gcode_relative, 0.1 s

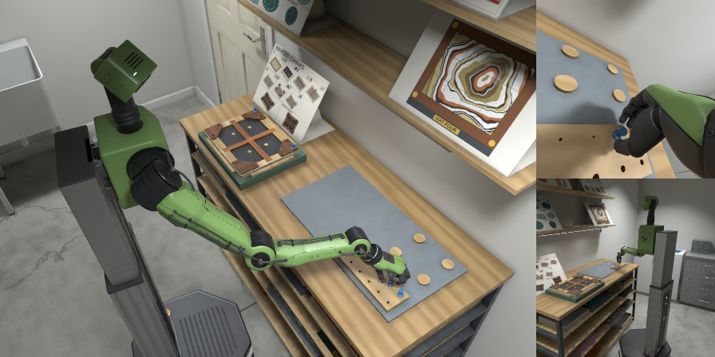R 666 -408 50, 4 -12 -99, 91 -42 9, 28, tips 16 25 124, 24 68 125, 6 68 125, -10 40 66. Base. Camera 79 -1042 1294, 22 68 -70, 93 -36 -6

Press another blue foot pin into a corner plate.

G91 G1 X-0.2 Y0.2 Z-2.2 A0.1 B0.0 C0.3 S28.3
